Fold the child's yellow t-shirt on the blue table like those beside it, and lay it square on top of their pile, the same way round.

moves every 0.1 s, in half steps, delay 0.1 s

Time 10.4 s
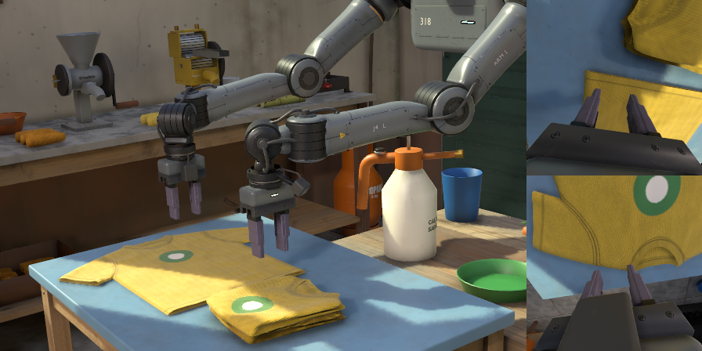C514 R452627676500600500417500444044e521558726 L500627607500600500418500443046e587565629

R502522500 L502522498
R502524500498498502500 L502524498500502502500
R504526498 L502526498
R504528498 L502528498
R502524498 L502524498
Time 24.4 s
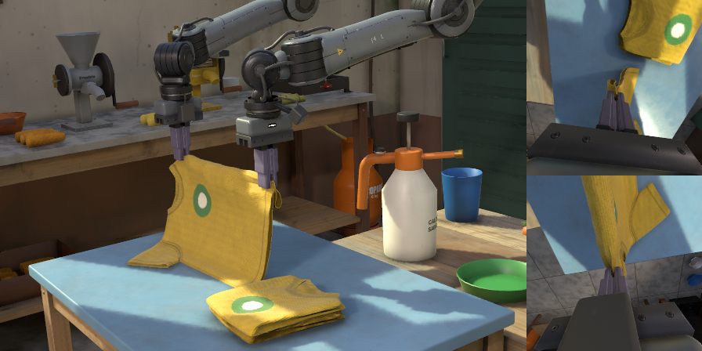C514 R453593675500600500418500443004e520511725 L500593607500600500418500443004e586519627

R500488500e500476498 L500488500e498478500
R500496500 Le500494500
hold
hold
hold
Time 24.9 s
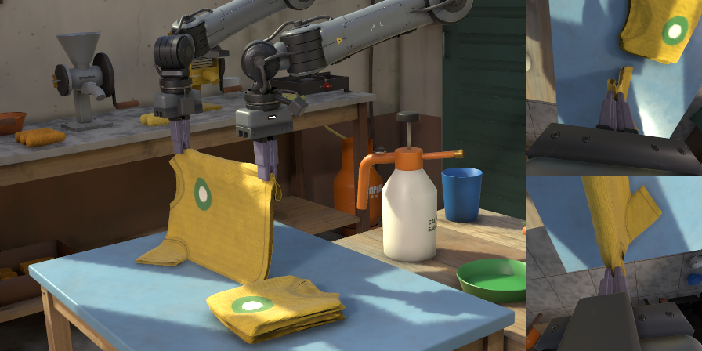C514 R453590676500600500418500443004e520506724 L500590607500600500418500443004e585513627

hold
hold
hold
hold
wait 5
Re508510502
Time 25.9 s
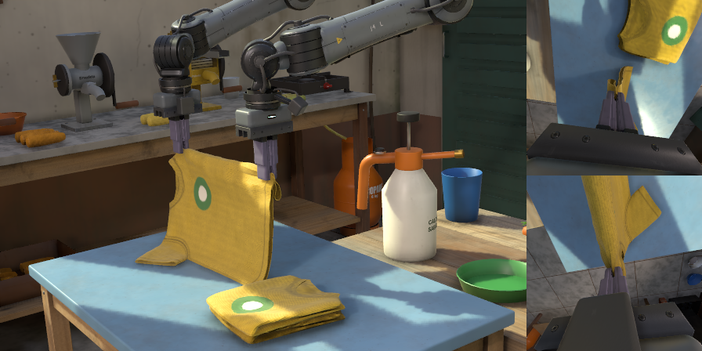C514 R453590675500600500418500443004e520506724 L500590607500600500418500443004e585513627

Re520522501
Re524528499
Re524524497
Re522520493
Re519514491
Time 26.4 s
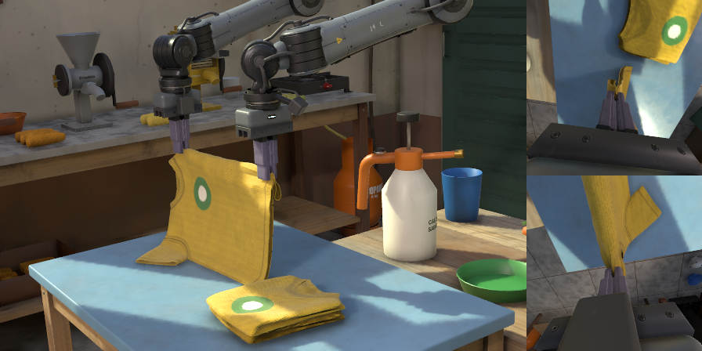C514 R453590675500600500418500443004e524511724 L500590607500600500418500443004e585513627

Re517510489
hold
R504492504500500502500e520518499 L506492504
R511482509 L513482509498500502500
R521478511498500502500 L519478513498500504500
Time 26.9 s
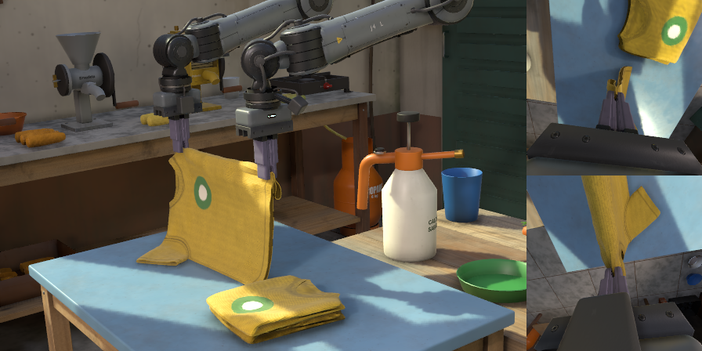C514 R453589676499600499418499443004e531516723 L501589607499600500418499443004e588516628

R519472515498500504500 L521474513498500504500
R521470517498500504500 L521470515498500502500
R523468517498500504500 L525468517498500502500
R527468518496500504500 L527466520496500504500
R529466522496500504500 L531468522496500504500
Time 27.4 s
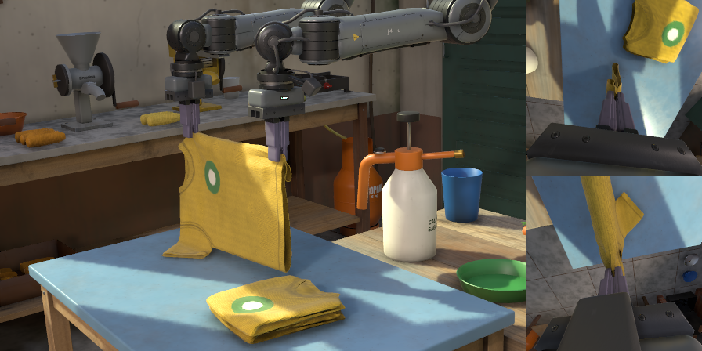C514 R459581680496600497418495443004e539524728 L506581611496600498418496443004e596524632

R531468524496500504500 L533468522496500504500
R531468524498500504500 L531468522496500504500
R533470524498500504500 L533470524496500504500
R536472526496500504500 L536472526496500504500
R538474526496500504500 L538474528496500504500
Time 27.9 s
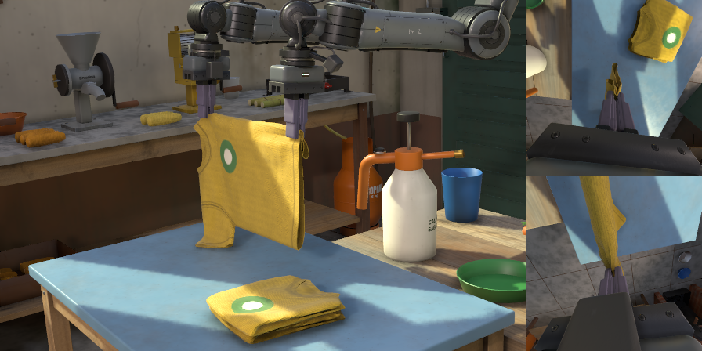C514 R468572686491599494418490443004e550532734 L515572617491599494418490444004e606532638

R538476526496500506500 L540478528496500504500
R538478528496500506500 L540480528496500504500
R540482530496500504500 L540480528498500504500
R540482530496500504500 L540480528498500504500
R540482528498500504500 L540482528496500504500
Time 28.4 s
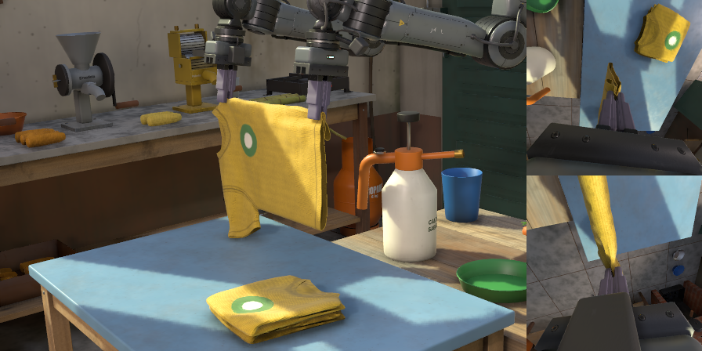C514 R479566693486599490419483444004e562538740 L526566624487599491419484444004e618537644

R540484528498500504500 L540486528496500504500
R538486528496500504500 L540486528496500504500
R538488526496500504500 L538488528496500504500
R535490524498500504500 L536490526496500504500
R533492524498500504500 L533492522498500504500
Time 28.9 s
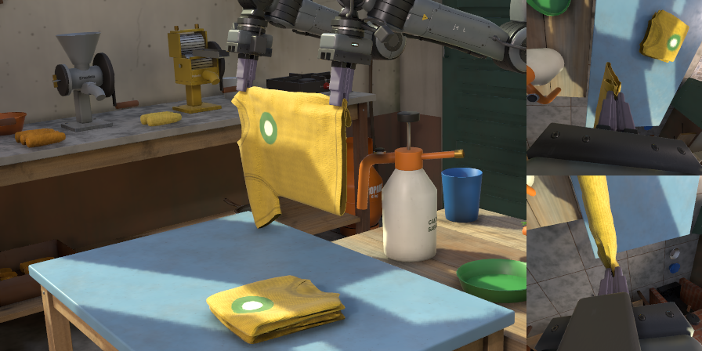C514 R490562701482597487420478445004e575541745 L537562632482598488420478445004e630540647

R531494524e537502520 L531494522498500504500
R527496520498500502500e533502518 L527496520498500502500
R523496517498500502500e529502514 L523496517498500502500
R515498511e521500509 L515498509
Re508500504 L506500504
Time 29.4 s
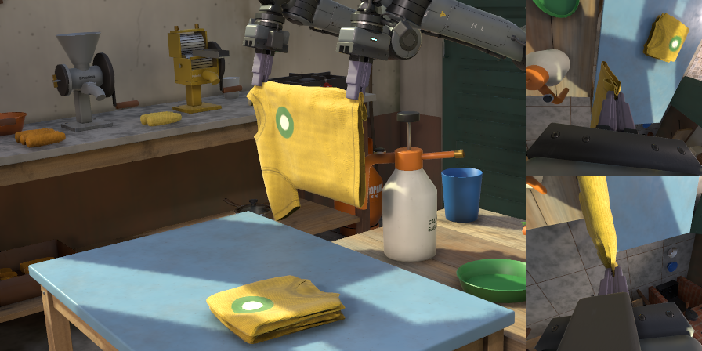C514 R498560707479597486421474445004e585542750 L545560638479597486421474445004e639542647

hold
hold
hold
hold
hold
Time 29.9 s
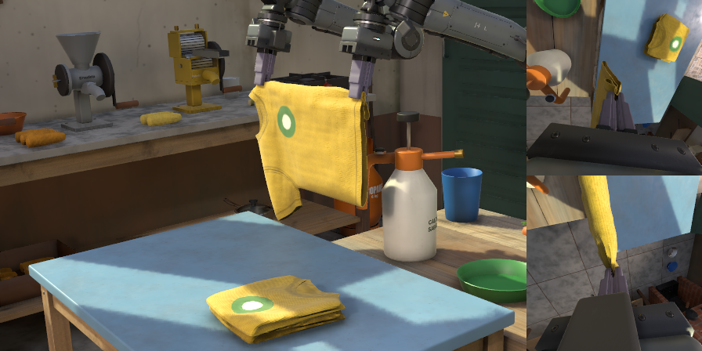C514 R499560707479597486421474445004e586542751 L546560638479597486421474445004e640542647

hold
hold
hold
hold
hold
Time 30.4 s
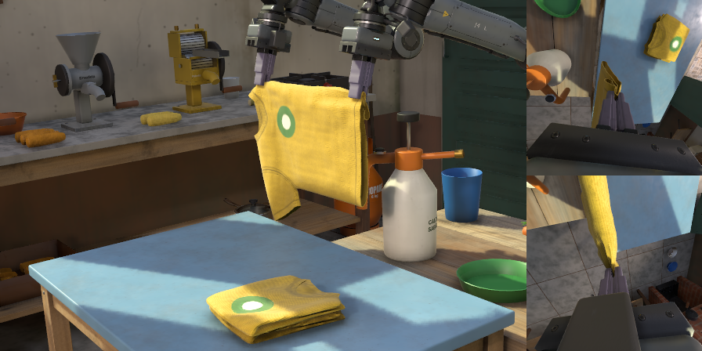C514 R499560707479597486421474445004e586542751 L546560638479597486421474445004e640542647

hold
hold
hold
hold
hold
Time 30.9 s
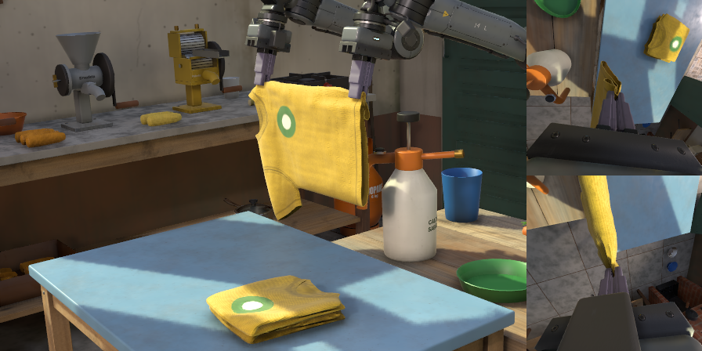C514 R499560707479597486421474445004e586542751 L546560638479597486421474445004e640542647

hold
hold
hold
hold
hold
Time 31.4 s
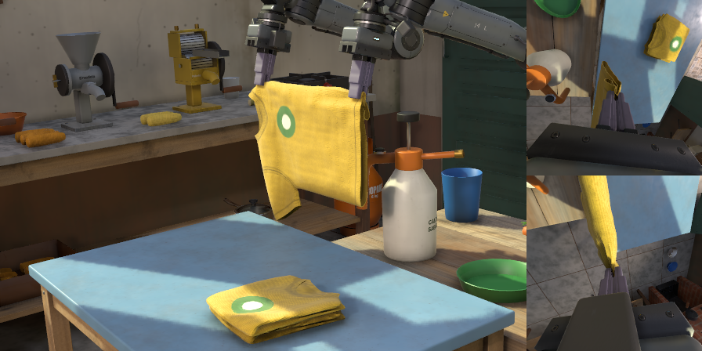C514 R499560707479597486421474445004e586542751 L546560638479597486421474445004e640542647

hold
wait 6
R506500504 L506500504
R513500509 L513500509
R517502513 L517502513
R519502513 L519502513
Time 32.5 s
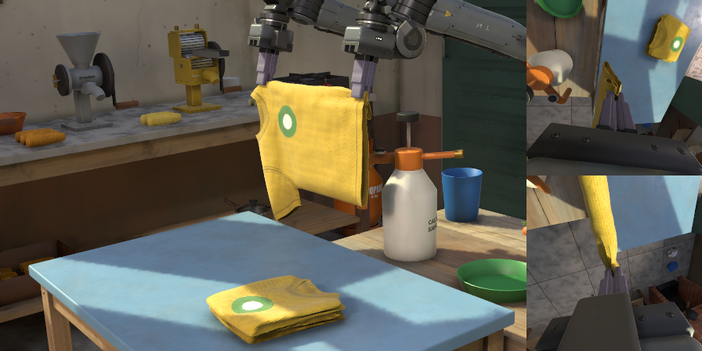C514 R500560708479597486420474445004e587542751 L548560639479597486421474445004e641542647

R521502513 L519500515
R521502515498500500500 L519502515
R517502513 L517502513
R515502509 L515500509498500498500
R506500506 L508500506
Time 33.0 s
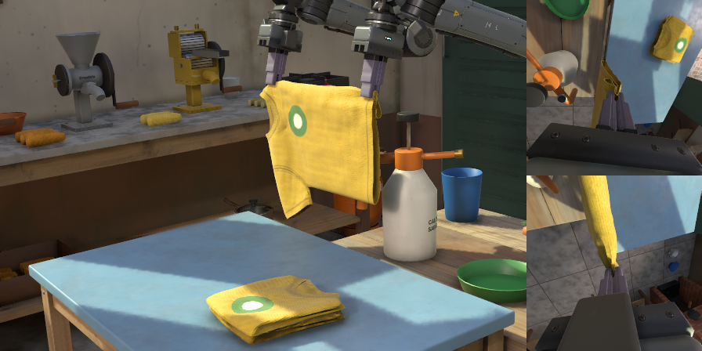C514 R506561712479597485420474445004e594541753 L553561643479597485421474445004e647542647

L502500502500500500500
hold
hold
hold
hold
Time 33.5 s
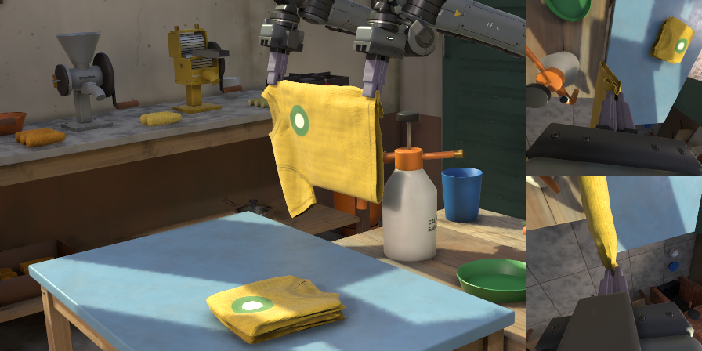C514 R506561712479597485420474445004e595541753 L554561643479597485420474445004e647542646

hold
hold
R500502500 L500502500
R500514500e498514508 L500514500e500514498
R502532502e498532508 L500532500e500532498
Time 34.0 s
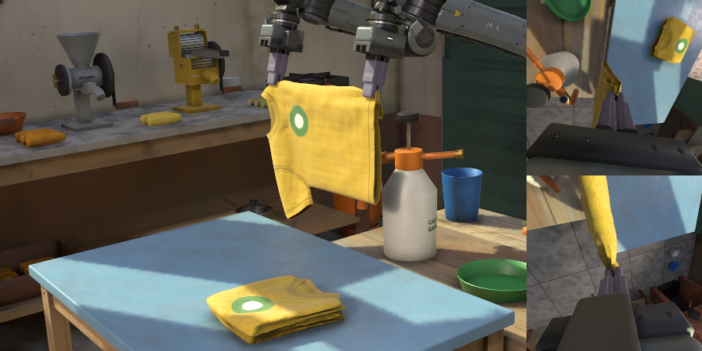C514 R506561712479596485420474445004e595541753 L554561643479597485420474445004e647542646

R502544502e502542502 L500544500e502542498
R500546500e502542500 L500546500e502542496
R498544498e500540500 L500544500e502540498
R500534500e498540500 L500534500e498540502
R500518500e496530498 L500518500e496530504
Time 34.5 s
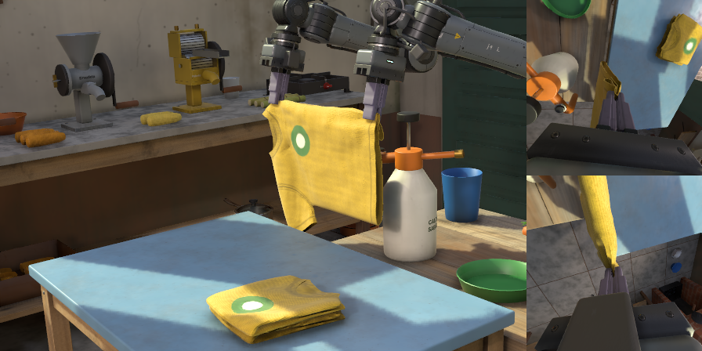C514 R506573712479597485420474445004e596551754 L554573644479597485420474445004e648552646

Re498512498
hold
hold
hold
hold
hold
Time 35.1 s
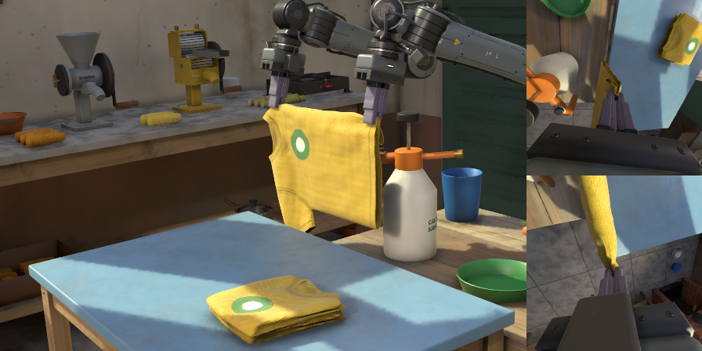C514 R506574712479597485420474445004e595555754 L554574644479597485420474445004e647555646

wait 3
R490502495 L492504492
R481506487502500500500 L481508485
R473508482502500498500 L473508482502500498500
R471510480502500498500 L471510482
R471512480502500498500 L471512478502500498500
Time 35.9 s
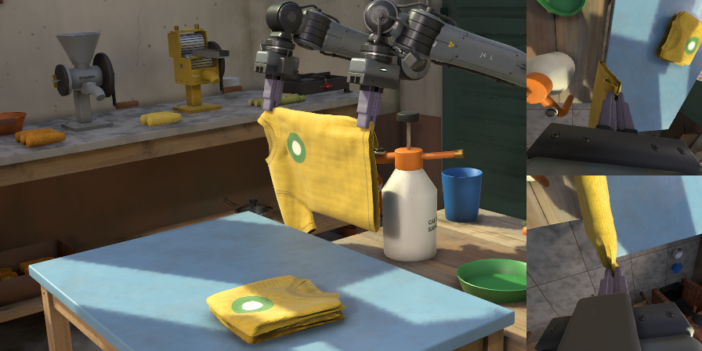C514 R502576709480597486420475445004e591555753 L549576641480597486420476445004e644556647

R469514478502500498500 L471514476502500498500
R467514476502500498500 L467516476502500498500
R464516474502500498500 L464518474502500496500
R462520474504500496500 L462518474502500496500
R462522474 L462520474502500498500
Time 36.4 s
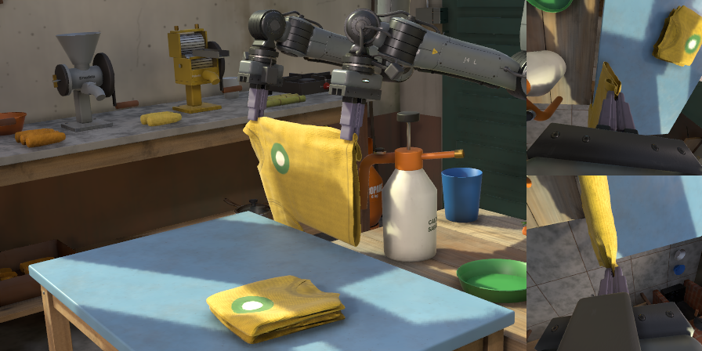C514 R493580703483598488420479445004e580555749 L540580634483598488419479444004e635555646

R462522472502500498500 L462524472502500498500
R462526472502500498500 L462526472502500498500
R460528472 L460528472
R460530474 L462530472
R462532474 L464534472
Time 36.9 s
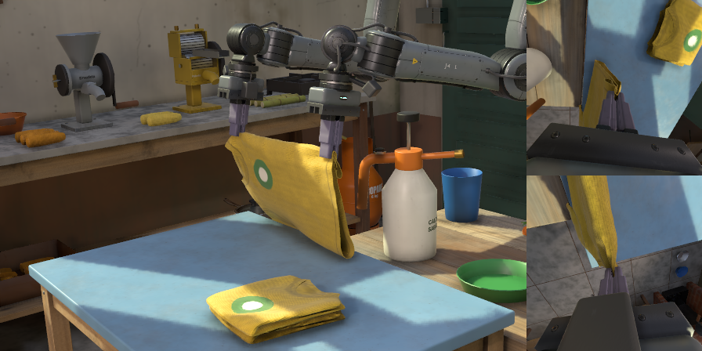C514 R482588695485598490419482444004e569554744 L529588627485598490419482444004e625553643

R462534472498500502500 L462536472498500502500
R460534472498500504500 L460534472498500504500
R462536472498500504500 L462534472498500504500
R462534474 L462534472
R462532474498500502500 L462532472498500502500
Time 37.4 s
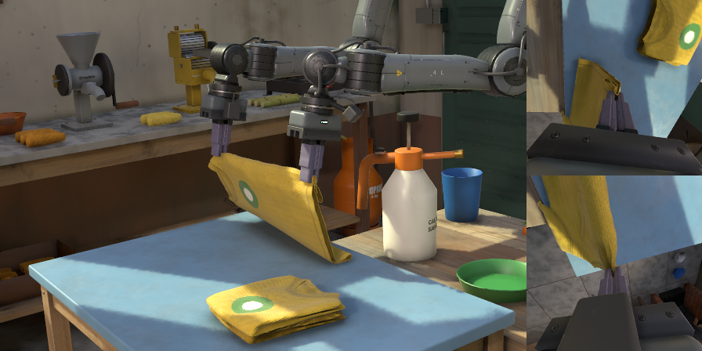C514 R471597688483598489419480444004e560551740 L519597619483598488419480444004e618550635

R462530474496500504500 L462530474498500504500
R464528474 L466530474498500504500
R467528476498500502500 L469530476
R467526476498500504500 L467526476498500502500
R469526478 L467524478498500504500
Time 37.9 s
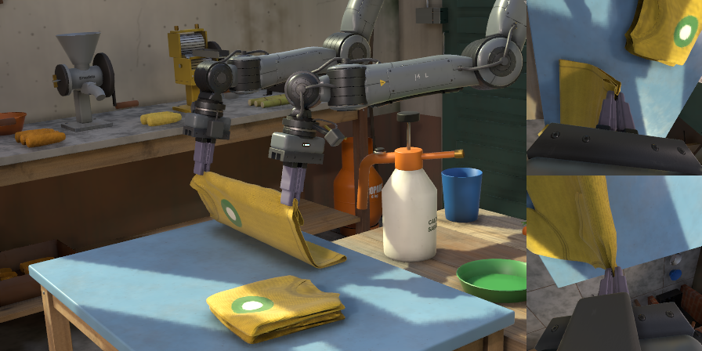C514 R460606681480597487420476445004e549546734 L508607612481597487420477445004e607544628

R473526480498500502500 L471524480
R475522481 L475522481498500502500
R475520483498500502500 L475520483
R477518485 L477518485498502502500
R481516487 L481514487
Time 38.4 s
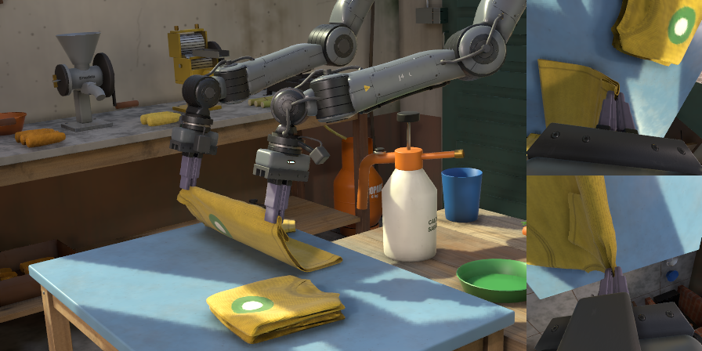C514 R454612676479597486420475445004e542541730 L501612607479597486420475445004e600539626

R490508493 L492508492
L498504498
hold
R500500500
hold
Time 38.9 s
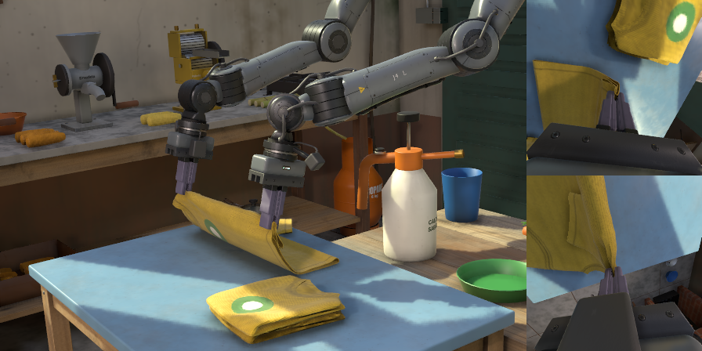C514 R452614675479597486420475445004e539538728 L499614606479597486420474446004e597537625

hold
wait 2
L500498498
R500498500e508512498 Le502510500
Re510520499
Re508524502 Le506522502
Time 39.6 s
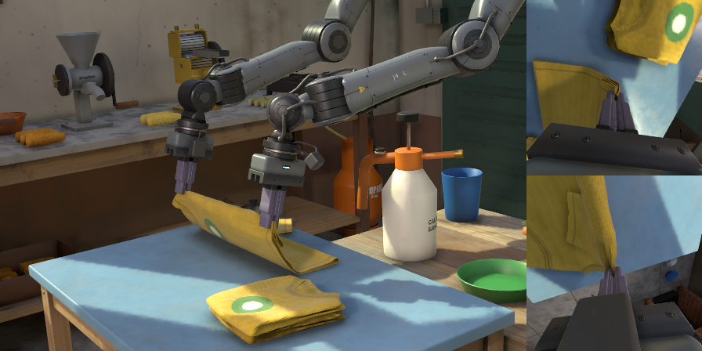C514 R452613675479597486420474445004e539539728 L499614606478597486420474446004e597538625

R498498500500500502500e506526504 Le506524500
Re506532504 L498498502e506530500
Re506536504 Le506536502
Re504538504 Le506538502
Re504540502 Le504540502
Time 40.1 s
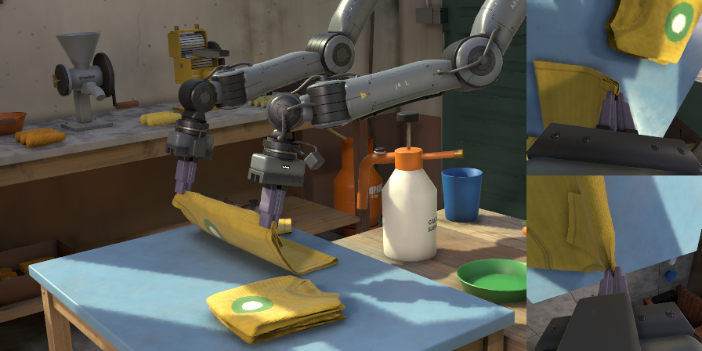C514 R452613675478597486421474445004e541547728 L499614606478597486420474446004e599546625

Re504542502 Le504542502
Re502542502 Le502544504
Re502542502 Le500542504
Re500540500 Le500542504
Re500540498 Le498540504
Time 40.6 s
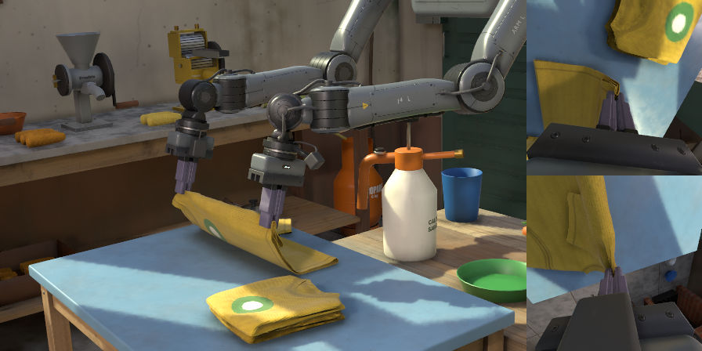C514 R452613675478596486421474445004e542558729 L499614606478597486420474446004e600557626

R500500500e500540498 Le498540504
Re498538498 Le496540506
Re496538498 L500500500e496540506
Re496538498 Le494540506
Re496538496 Le494538506
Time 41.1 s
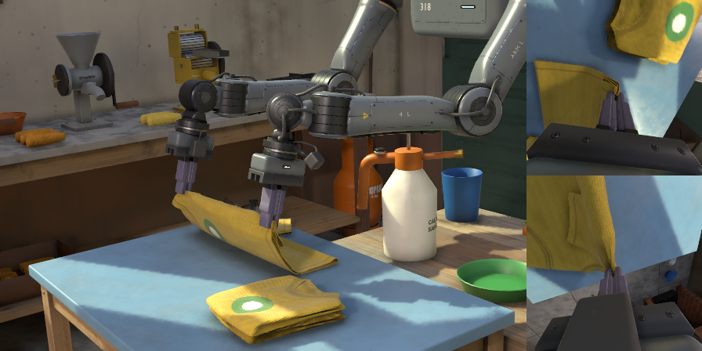C514 R452614675478597486421474445004e541569728 L499614606478597486420474446004e599568628

Re496532496 Le492534504
Re496526496 Le494526504
Re496520498 Le496520504
R500502500e496516498 L500502500e496516502
Re498512500 Le498512500
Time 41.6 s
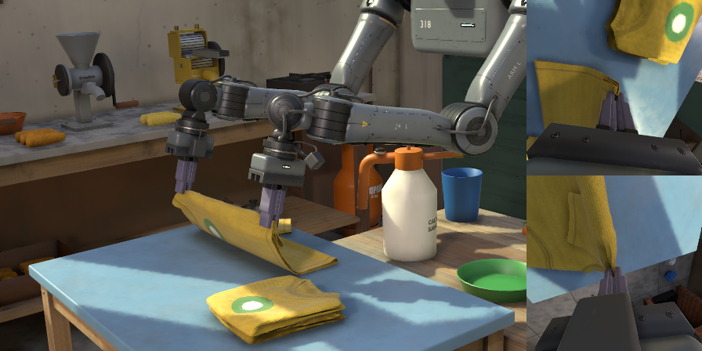C514 R452613675478596486421474445004e540578728 L499614606478597486420474446004e597578629

hold
hold
hold
hold
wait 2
R496506496 L496506496
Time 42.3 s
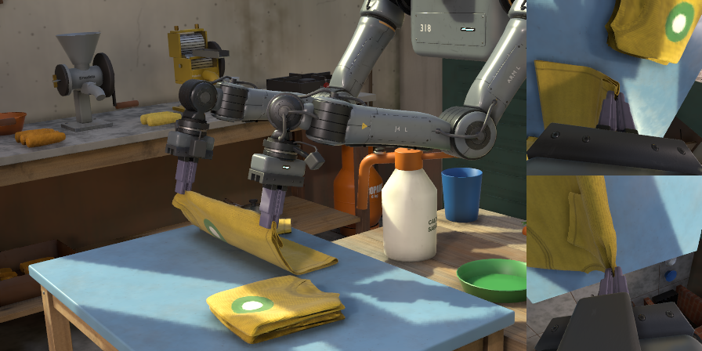C514 R452613675478597486421474445004e540579728 L499614606478597486420474446004e597578629

R492512494500500498500 L492512492
R487516491 L487514491500498498500
R485516489 L485516489
R485518489502500498500 L483520489502500498500
R485522489 L483522489
